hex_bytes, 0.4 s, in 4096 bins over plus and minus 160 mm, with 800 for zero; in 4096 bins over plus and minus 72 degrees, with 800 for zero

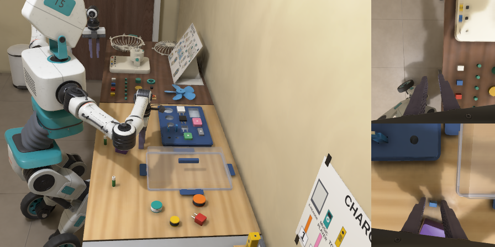R -103 1074 1441, 0 100 0, -2 0 -100, 36. L -449 929 2081, 0 100 1, 96 0 28, 26. Base. Camera 1091, 5 55 84, 100 -10 0

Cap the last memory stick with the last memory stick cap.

7FF801805800800800EE8800800800800800800CC8800800800
